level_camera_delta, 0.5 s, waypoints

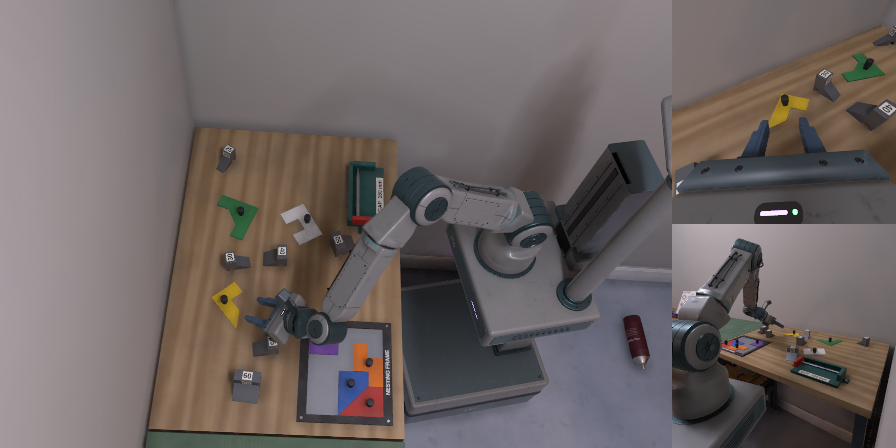R -71 1502 612, -71 58 40, 48 -1 87, 42. Base. Camera 1581, 7 87 49, 100 -8 0

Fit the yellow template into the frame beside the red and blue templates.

R461512509501523502500 B500500500
